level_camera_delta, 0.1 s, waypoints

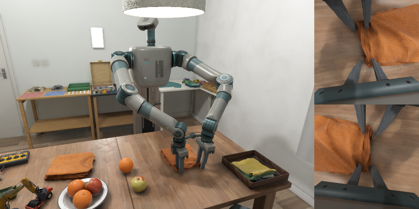R 130 693 928, 6 99 12, 30 10 -95, 35. L 258 695 972, -11 99 6, -29 -9 95, 42. Base. Camera 712, 0 32 95, 100 0 0

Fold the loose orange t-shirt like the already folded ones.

R497505509499500500478 L497504509500500500472 B500500500
